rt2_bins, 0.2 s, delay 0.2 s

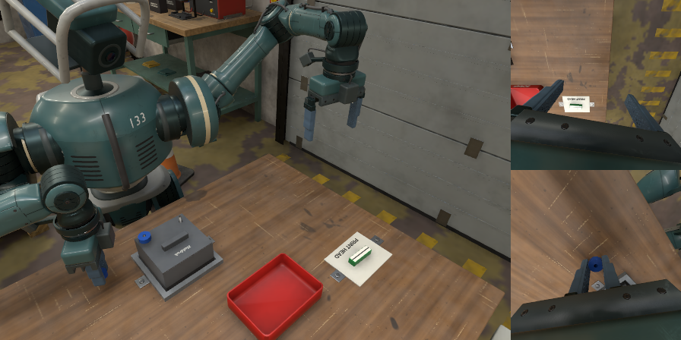R 328 -99 35, -1 0 -100, -96 29 1, 22. L 332 430 209, 0 0 -100, 0 100 0, 110. Base. Camera 843 -44 586, -71 39 -59, 49 87 0

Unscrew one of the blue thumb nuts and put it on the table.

0 128 128 128 128 128 128 226 128 128 128 128 128 128 0 128 128 128
